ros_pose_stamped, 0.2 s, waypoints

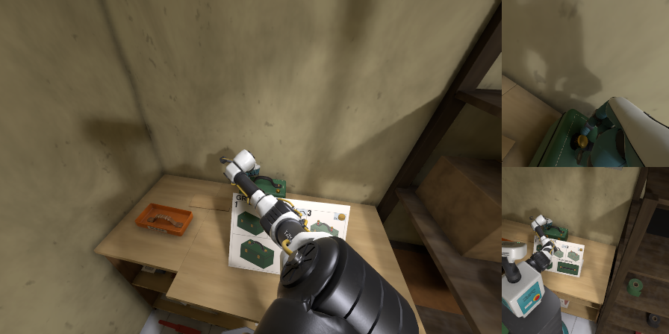R 474 -657 942, 0 0 -100, 37 -93 0, 10, tips 12 29 124, 16 63 125, 6 45 63, -10 42 56, -22 42 51. Base. Head -54 37. Camera 42 -77 1568, 46 -65 -60, -81 -58 0
pose: {position: {x: 0.4737, y: -0.6567, z: 0.9420}, orientation: {x: 0.982, y: 0.189, z: -0.001, w: 0.000}}
gripper: {position: 0.0102}
thumb: {thumb_x: 0.0116, thumb_y: 0.0287, thumb_z: 0.1239}
index: {index_x: 0.0158, index_y: 0.0629, index_z: 0.1252}
middle: {middle_x: 0.0063, middle_y: 0.0450, middle_z: 0.0630}
ring: {ring_x: -0.0101, ring_y: 0.0417, ring_z: 0.0559}
little: {little_x: -0.0220, little_y: 0.0416, little_z: 0.0507}
base: {forward: 0.0000, left: 0.0000, turn_left: 0.000}
head: {pan: -0.951, tilt: 0.641}

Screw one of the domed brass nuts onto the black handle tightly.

pose: {position: {x: 0.4729, y: -0.6570, z: 0.9550}, orientation: {x: 0.982, y: 0.189, z: 0.000, w: 0.000}}
gripper: {position: 0.0185}
thumb: {thumb_x: 0.0133, thumb_y: 0.0238, thumb_z: 0.1239}
index: {index_x: 0.0150, index_y: 0.0680, index_z: 0.1253}
middle: {middle_x: 0.0063, middle_y: 0.0455, middle_z: 0.0676}
ring: {ring_x: -0.0101, ring_y: 0.0406, ring_z: 0.0610}
little: {little_x: -0.0215, little_y: 0.0395, little_z: 0.0542}
base: {forward: 0.0001, left: 0.0000, turn_left: 0.000}
